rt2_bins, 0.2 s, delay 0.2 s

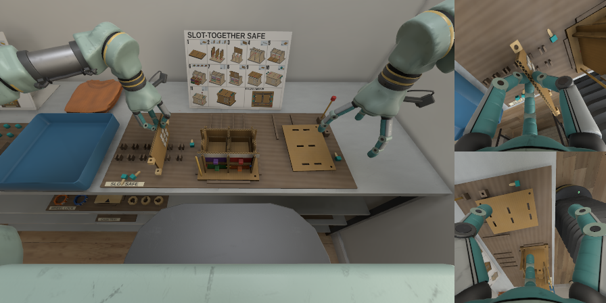R 423 -337 196, 0 0 -100, -77 64 0, 134, tips 0 -75 146, 65 37 147, -65 37 146. L 504 223 139, 2 -6 -100, 0 -100 6, 2, tips 0 12 147, 6 -5 145, -6 -5 146. Base. Head 0 54. Camera 99 -1 562, 58 0 -82, 0 -100 0

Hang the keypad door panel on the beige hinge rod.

0 128 128 128 128 128 128 14 128 128 128 128 128 128 128 128 128 128 128 149 128 128 128 255 128 128 128 128 128 128 128 128 128 128 128 128 128 128
